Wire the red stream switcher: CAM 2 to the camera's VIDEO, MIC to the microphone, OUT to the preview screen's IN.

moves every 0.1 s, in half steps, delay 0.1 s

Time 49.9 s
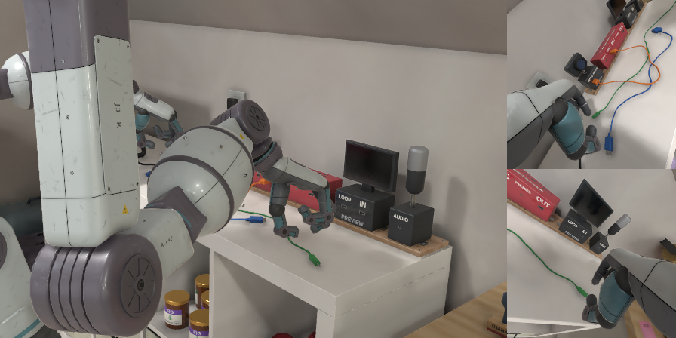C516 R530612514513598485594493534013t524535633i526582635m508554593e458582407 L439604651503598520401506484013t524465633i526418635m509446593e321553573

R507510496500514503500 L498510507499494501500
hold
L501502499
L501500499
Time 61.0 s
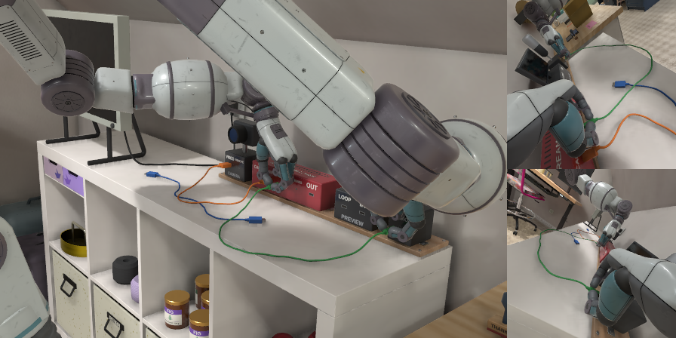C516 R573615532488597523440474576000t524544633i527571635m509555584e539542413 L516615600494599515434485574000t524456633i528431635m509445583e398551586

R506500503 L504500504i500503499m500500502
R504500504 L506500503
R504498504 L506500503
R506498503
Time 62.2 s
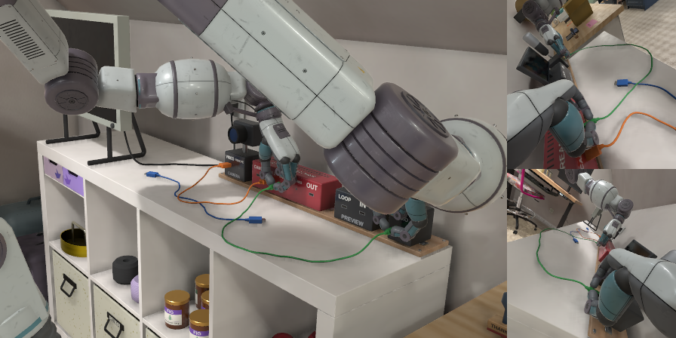C516 R575615533488597522440475576000t525545633i527571635m509555584e540542415 L518615602494599516434484574000t525456634i527431636m509445583e401550586

L503498503t500496499m500500499
Lm500500498
L504498504t500496498i501505497m500500497
Lt499496498m500499497
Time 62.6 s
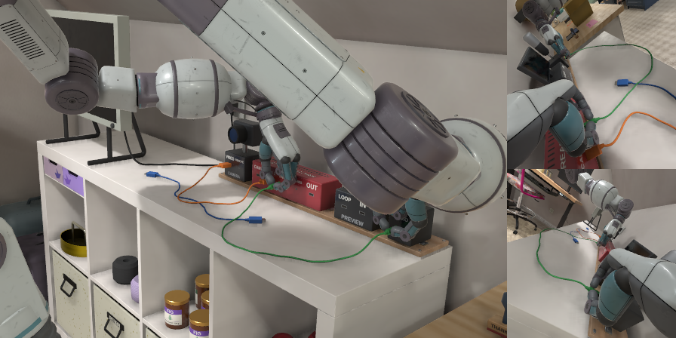C516 R575615533488597522440475576000t525545633i527571635m509555584e540542415 L518614602494599516434484574000t525456634i528431636m509445582e401550586

Lm500499497
hold
hold
R500500500501500499500 L501500501501500499500
R500498500503500497500t501504499i501496498 L501498501504500496500t499493497i501507496m500501501
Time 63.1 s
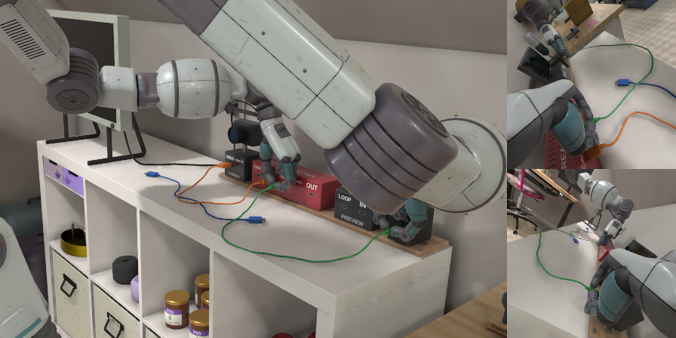C516 R575615533488597522440475576000t525545633i527571635m509555584e540542415 L518614602494599516435484574000t525456634i528431635m509444579e401550586

R501498499506502492500t501505498i501495497m500500498 L503498500507500493500t500489495i502511494
R503496500509504489500m500501497 L503496500509502489500i502512493
R504498502510504488500t500505498m500500497 L504496502510502488500t500488494m500499499
R507498504510504488500m500501497 L507496504510502488500
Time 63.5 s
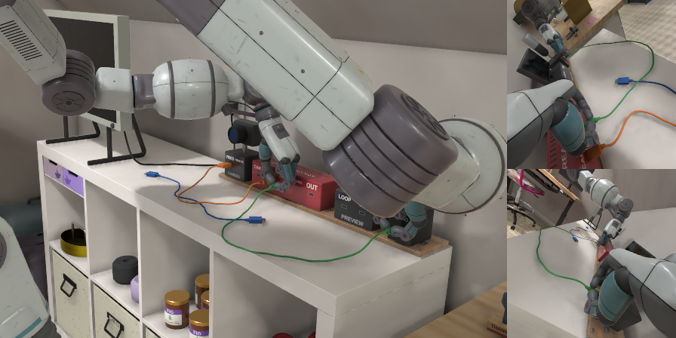C516 R575615533493596526439475576000t525545633i527571635m509555582e539542412 L518614602498598520434484574000t525456634i527431636m509445580e398551586

R510498507512504486500 L508498506510502488500
R510498507510504488500t500507497i501494497m500501498 L510498507510504488500
R505500506506504492500t500506497
R504500504503502497500t500507497i501493497
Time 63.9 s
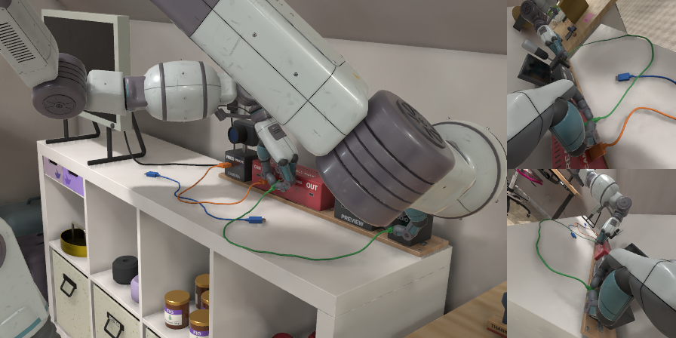C516 R577614534502595533439475575000t525544634i527571635m509556579e537543408 L519614602507596527434484574000t526456634i527431635m509444579e394553586

Rt500509496i502492496 L507496507
Rt500510495i502491495
Rt500511494i502490494
R501500501t500512494i501489494
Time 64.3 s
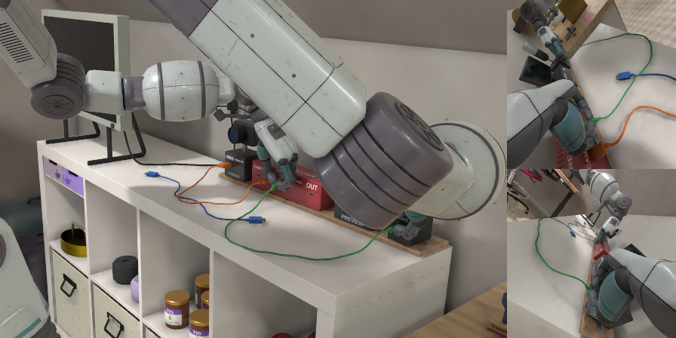C516 R577614535504594534439475576000t526544634i528570635m509556579e536543408 L520613603508596528435484574000t526456634i527431635m509444579e393553586

Ri502489494
hold
hold
L505500506
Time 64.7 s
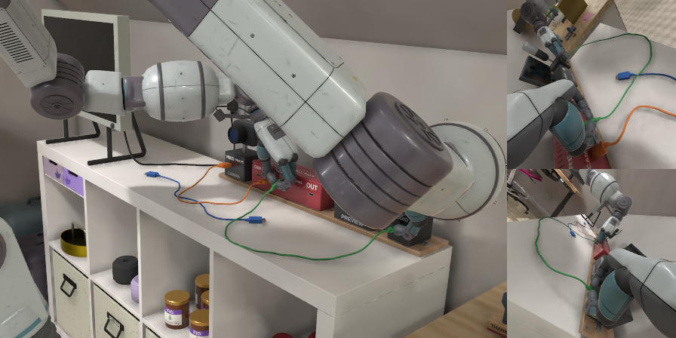C516 R577614535504594534439475576000t525544634i528570635m509556579e536544408 L520614603508596528435484574000t526456634i527431635m509444579e393553586

hold
hold
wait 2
L507500507
L508500509
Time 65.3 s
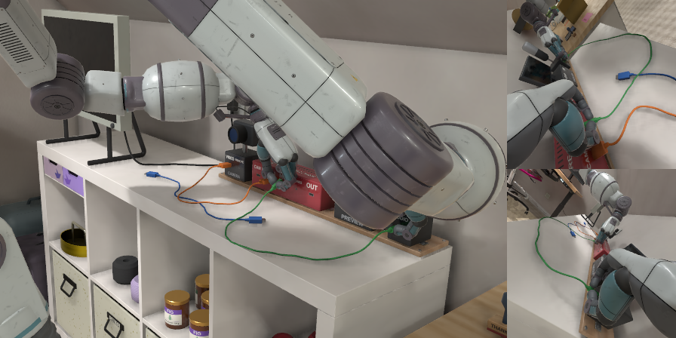C516 R577614535504594534439475576000t525544634i528570635m509556579e536544408 L520614603508596528435484574000t526456634i527431635m509444579e393553586

L510500510t498489495
L511500512
L511500512
hold
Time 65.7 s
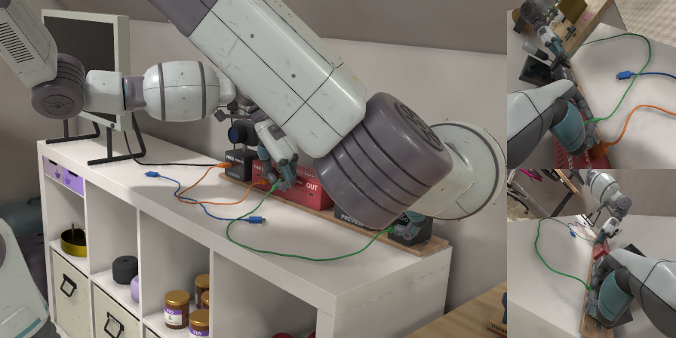C516 R577614535504594534439475576000t525544634i528570635m509556579e536544408 L520614603509596528435484574000t526456634i527431635m509444579e394553586

Lt499487493i502511494
L510498510
hold
hold
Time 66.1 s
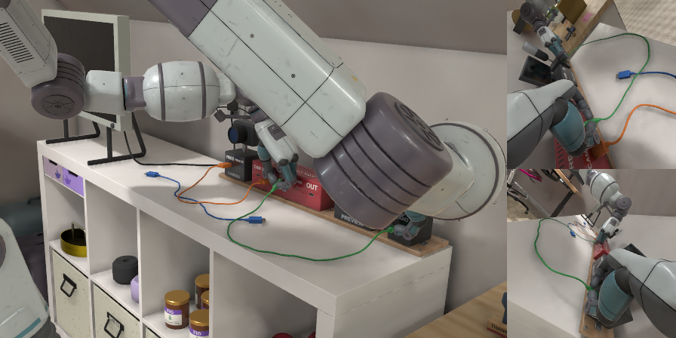C516 R577614535504594534439475576000t525544634i528570635m509556579e536544408 L520614603509595528435484574000t526456634i527431636m509444579e394553586

hold
hold
L503498503
L492500494
L478502479496498501500
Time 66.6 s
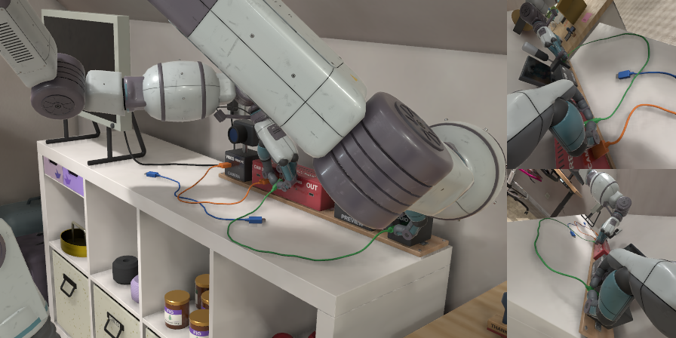C516 R577614535503594534439475576000t525544634i528570635m509556579e536544408 L520614603509595529435484574000t526456634i527431636m509444579e393553586

L466504466493500501500
L462506459486506500500t500491495i502508495
L465508459479510495500t499495497i501505497m500500499
L469520458473512495500t499494497i501506497
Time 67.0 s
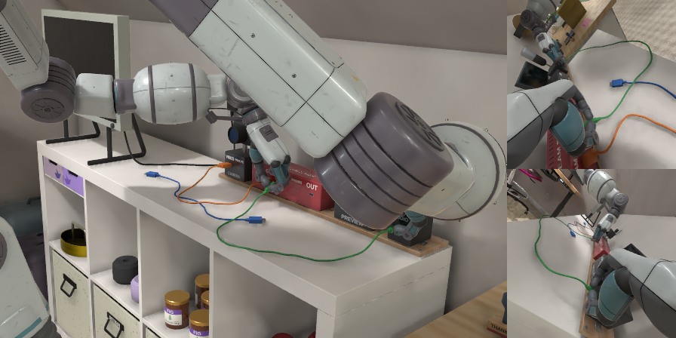C516 R577614535503594534439475575000t525544634i528570635m509556579e536544408 L514614597510597524436487576000t525455634i527431636m509444579e387555585

L472528461475512496500t500493496i501507496
L480534470482508498500t500491496i501508496
L487534480489504497500t500493496
L493532487t500495497i501506497
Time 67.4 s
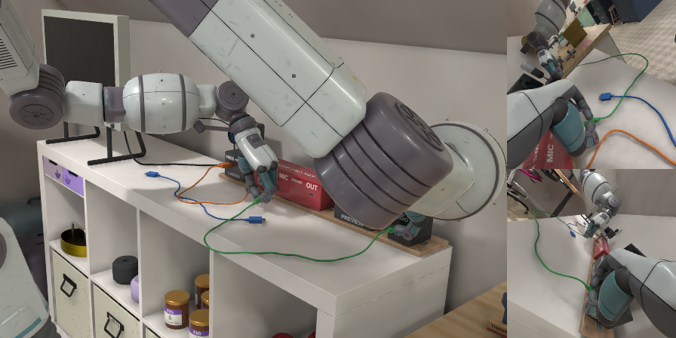C516 R577614535503594534439475575000t525544634i528570635m509556579e536544408 L509619588514599508441502581000t525455634i527431636m509444578e382559582

L497524494497502500500t499494497m500500501
L501512499t499498498i500502498m500501504
L500506500t499504500i499494499m500501507
Lt500509500i499489499m500501511
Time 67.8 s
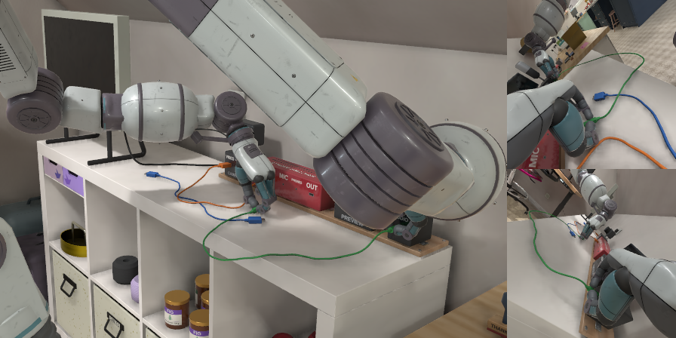C516 R577614535503594534439475575000t525544634i528570635m509556579e536544408 L508624586515599505442505582000t524455633i527431636m509444579e382560580

Lt500510501i499488500m500499509
Lt500507500i499492500m500500507
L501498501t500503500i500497500m500500504
hold
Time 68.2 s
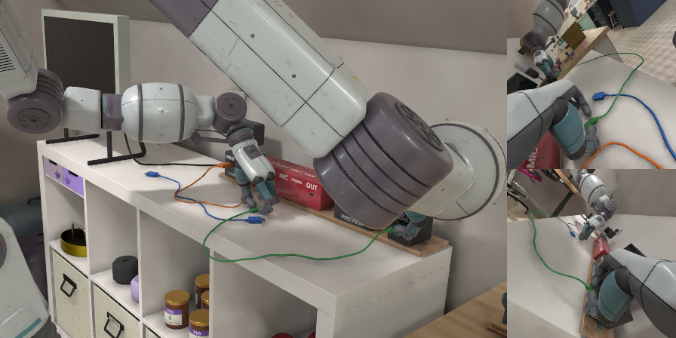C516 R577614535503594534439475575000t525544634i528570635m509556579e536544408 L508625586515599505442505582011t524464633i526420635m509445590e382560580

L501496501
L501486504
L501472507501496499500
L502460517501490499500
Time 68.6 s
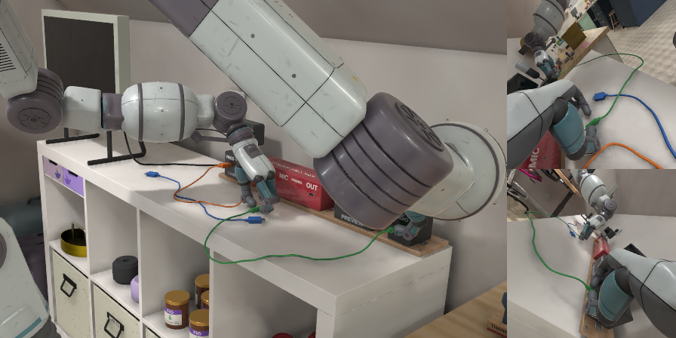C516 R577614535503594534439475575000t525544634i528570635m509556579e536544408 L508624586515599505442505582013t524465633i526418635m509445593e382560580

L503458524500486497500
L506464527500488497500
L505478523501492499500
L504490513501496499500
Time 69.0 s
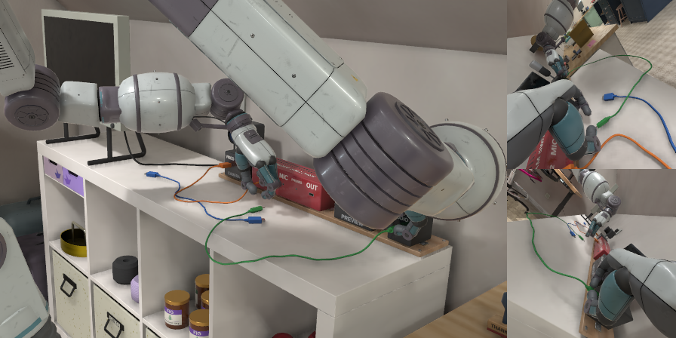C516 R577614535503594534439475575000t525544634i528570635m509556579e536544408 L509616591516599507436505577013t524465633i526418635m509445593e380559582

hold
L500500500
hold
hold
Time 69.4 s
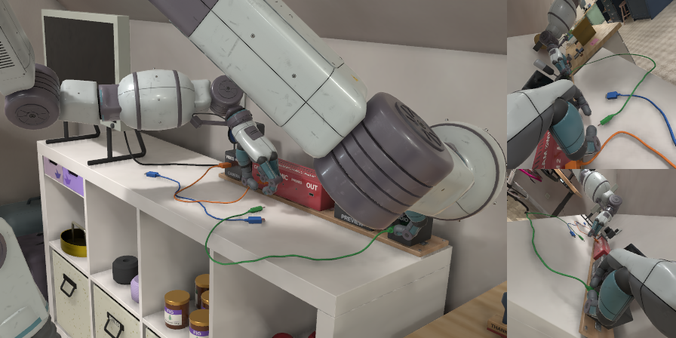C516 R577614535503594534439475575000t525544634i528570635m509556579e536544408 L509614592516598508435505576013t524465633i526418635m509445593e379559582

hold
L492510488
L484518477
Rt501513493i501490494 L483532473
L488536478
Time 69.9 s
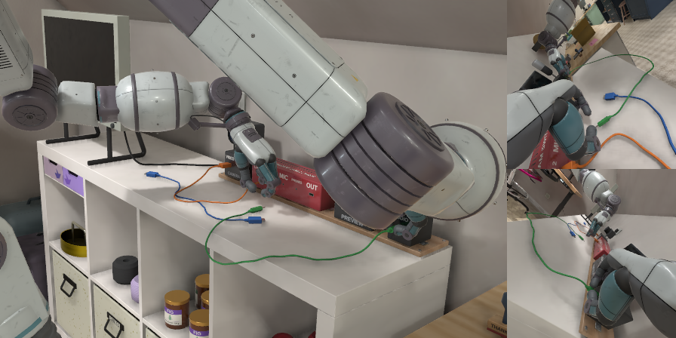C516 R577614535503594534439475575000t525544634i528570635m509556579e536544408 L508616590516598507435505576013t524465633i526418635m509445593e378559581

L492538486
L496530496
L500522500
L500518500
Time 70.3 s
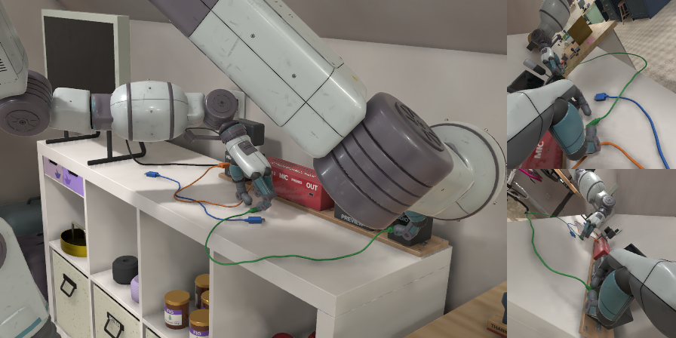C516 R577614535503594534439475575000t525544634i527570635m509556579e536544408 L506622587516598508435505576013t524465633i526418635m509445593e376562579

L500512500
L500508500t500499500
hold
L500504500
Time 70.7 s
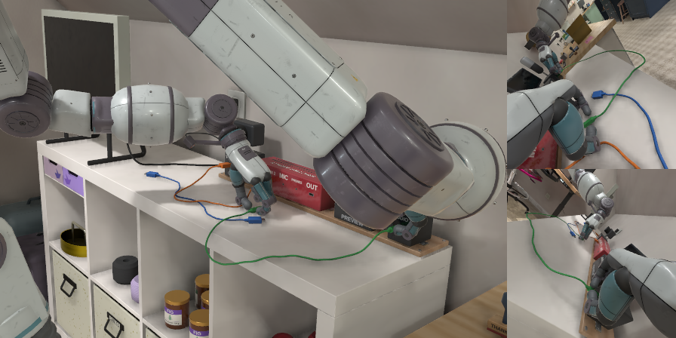C516 R577614535503594534439475575000t525544634i527570635m509556579e536544408 L506625587516598508435505576013t524465633i526418635m509445593e376562578

Li499501501
Lt500500501
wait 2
Lt501499500i500502500
Lt501496500i501505500
hold
Lt500496500i500505500
Li500505500
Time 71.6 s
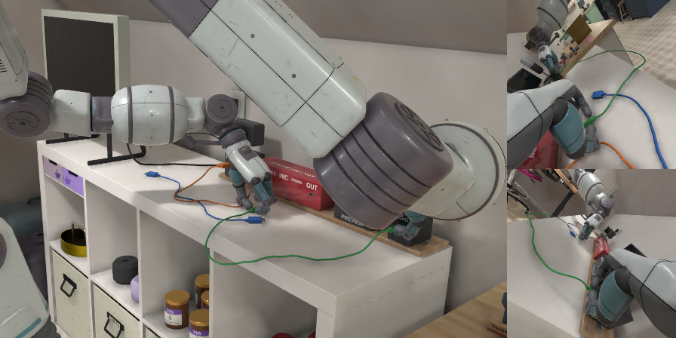C516 R577614535503594534439475575000t525544634i527570635m509556579e536544408 L506625587516598508435505576010t524463633i526422635m509445593e376562578

Lt500498500
Lt501497500i501504501
Lt501497500i501504501
Lt500496500i500504501
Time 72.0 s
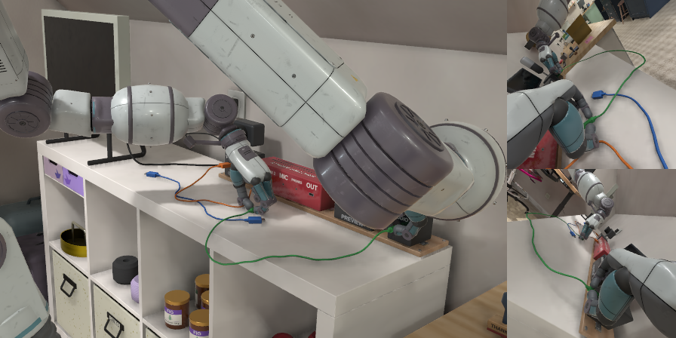C516 R577614535503594534439475575000t525544634i527570635m509556579e536544408 L506625587516598508435505576003t524460633i527427635m509445593e376562578

Lt500496500i500505500
Lt500500499i499500500
Lt501497499i501503499m500501499
Lt501496498i501504498m500501496
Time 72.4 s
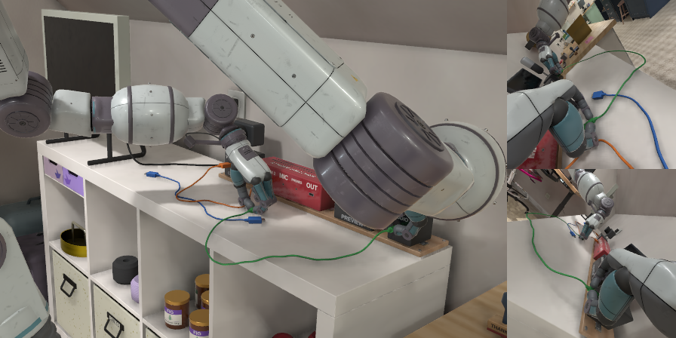C516 R577614535503594534439475575000t525544634i527570635m509556579e536544408 L506625587516598507435505576000t523458634i527431635m509445593e376562578

hold
Lm500500496
Li500503499m500500497
Lm500500497
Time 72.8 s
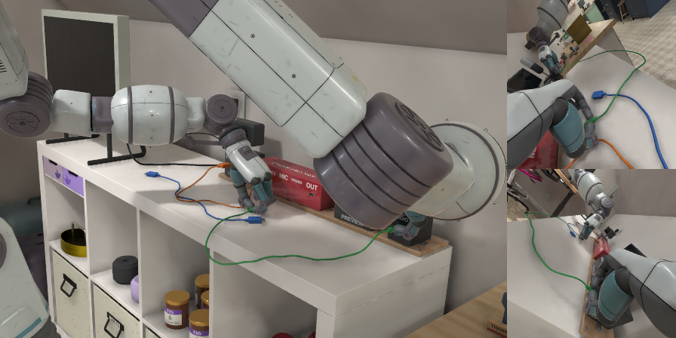C516 R577614535503594534439475575000t525544634i527570635m509556579e536544408 L506625587516598508435505576000t524458633i528431635m509446588e376562578

hold
L500496500m500499498
L500488500t501495498i501504498m500499497
L500478500t501496499i501503499
L501470501
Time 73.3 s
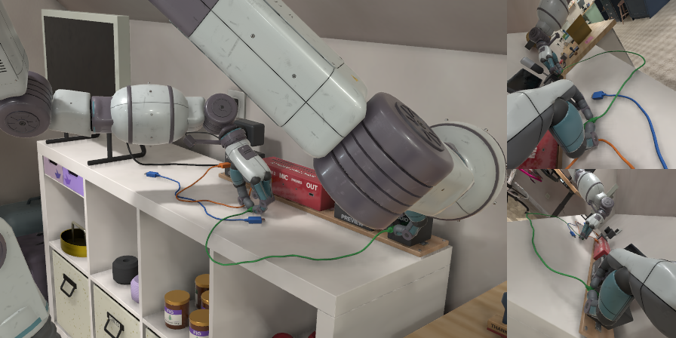C516 R577614535503594534439475575000t525544634i527570635m509556579e536544408 L506624587516598508435505576000t524457633i527431635m509445585e376562578

L504460502496500498500
L510448502492500494500i500504498
L522440506486500488500
L534440512481500485500
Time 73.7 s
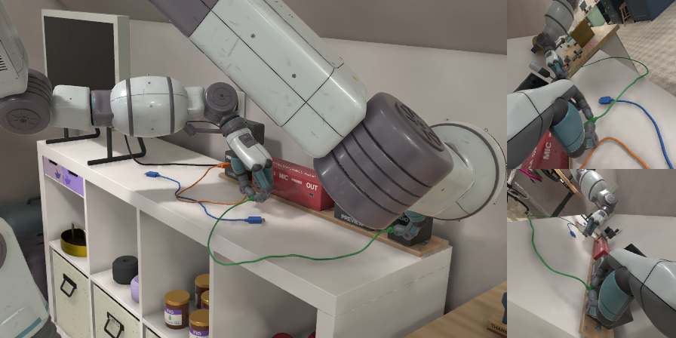C516 R577614535503594534439475575000t525544634i527570635m509556579e536544408 L507616587518598505435508576000t524457633i528431635m509445583e376561580

L542452518479500484500
L542472521482500487500m500500499
L536490518488500490500
L528498518
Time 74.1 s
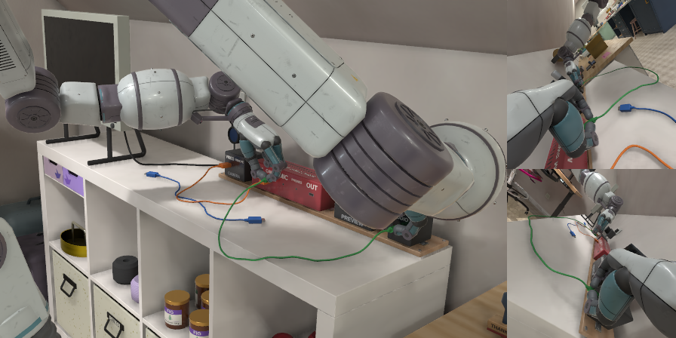C516 R577614535503594534439475575000t525544634i527570635m509556579e536544408 L515606590528596493437524574000t524457633i527431635m509445583e381560580

L515502510497500497500
hold
hold
hold
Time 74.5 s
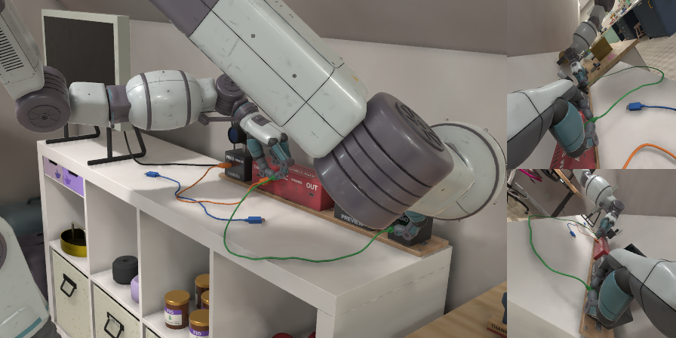C516 R577614535503594534439475575000t525544634i527570635m509556579e536544408 L519606592531595489437528573000t524457633i527431635m509445582e385560580

hold
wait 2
L494504508503498503500
L488510517507498507500
L485514522512500513500
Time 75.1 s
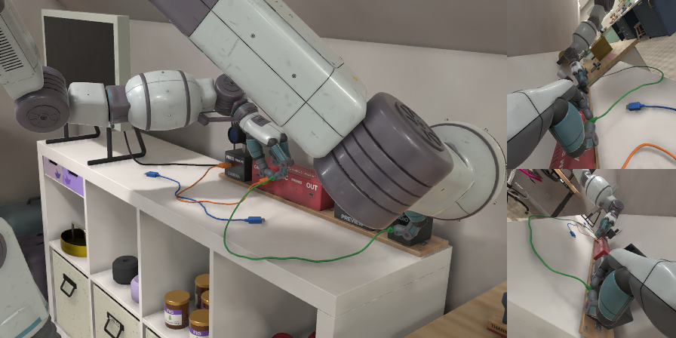C516 R577614535503594534439475575000t525544634i527570635m509556579e536544408 L518606592530595490437528573000t524457633i527431635m509445582e385560580

L489518521515502516500
L492518518518500516500
L495518513519500518500
L498516510519500518500
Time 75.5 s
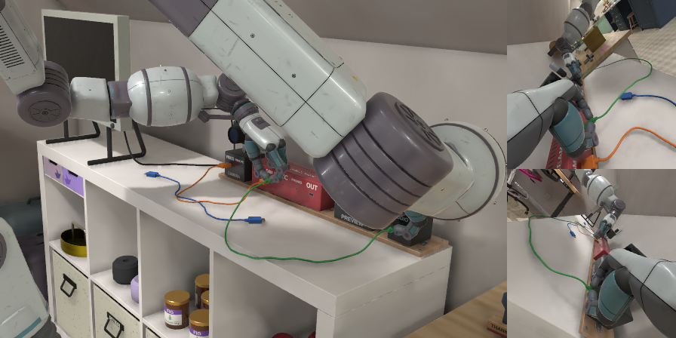C516 R577614535503594534439475575000t525544634i527570635m509556579e536544408 L515610597521598500435514575000t524457633i527431635m509445582e385557584

L503514509518500519500
L505514506518500519500
L507514504516500518500
L508510503516500515500
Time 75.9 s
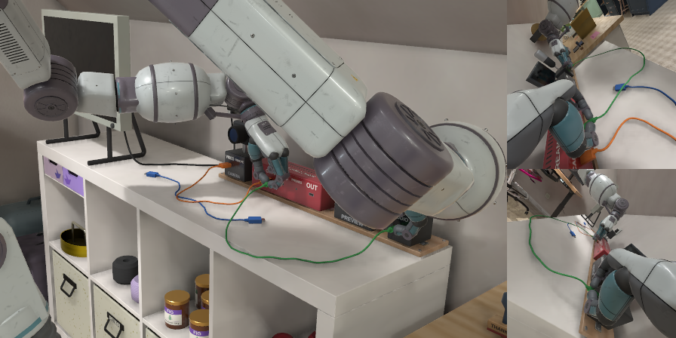C516 R577614535503594534439475575000t525544634i527570635m509556579e536544408 L515613599508599512434496575000t524457633i527431635m509445582e390554586

L507510504514500515500
L510504505510500510500
L508502506507500507500
L506502503
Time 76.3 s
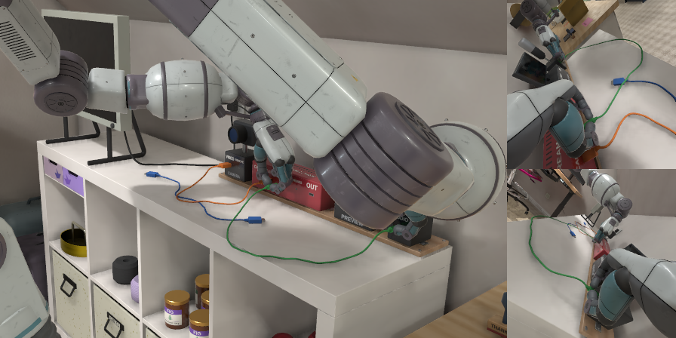C516 R577614535503594534439475575000t525544634i527570635m509556579e536544408 L516615600499598521435483574000t524457633i527431635m509445582e395551587

L506500503
L506500503
L507500504
L504500504
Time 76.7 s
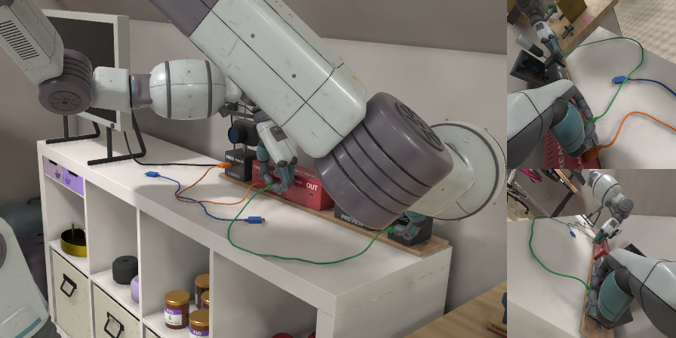C516 R577614535503594534439475575000t525544634i527570635m509556579e536544408 L517615601497597523436480574000t524457633i527431635m509445582e397551587

L503500503
hold
L501500501
hold
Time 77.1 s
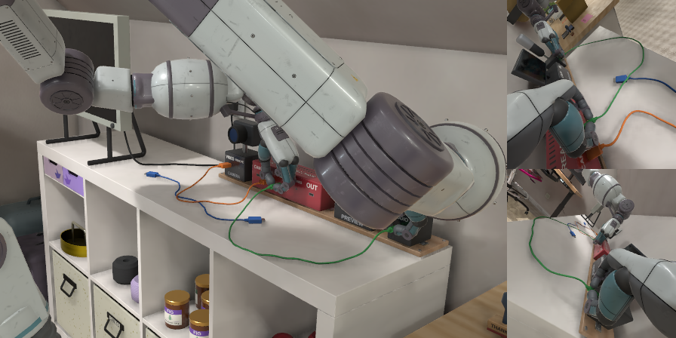C516 R577614535503594534439475575000t525544634i527570635m509556579e536544408 L518615602497597523436480574000t524457633i527431635m509445582e398550587

hold
hold
L500500500501500499500m500500502
Lm500500503
L500502500504502496500m500501503
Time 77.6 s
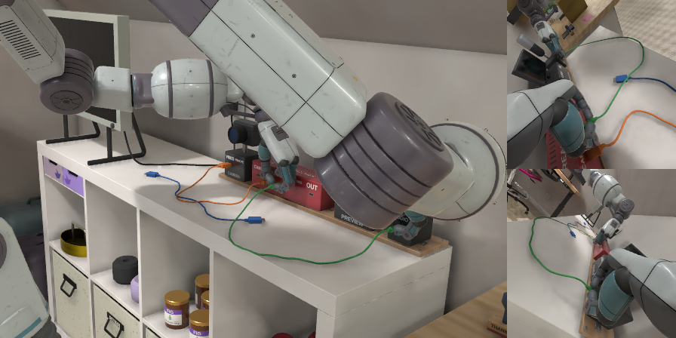C516 R577614535503594534439475575000t525544634i527570635m509556579e536544408 L518615602497597524436480574000t524457633i527431635m509445582e398551587

L501500501506502495500m500501503
Rt500513493 L503500503507502493500
L507498504506502492500
L507500507506502492500t501495498i501505498
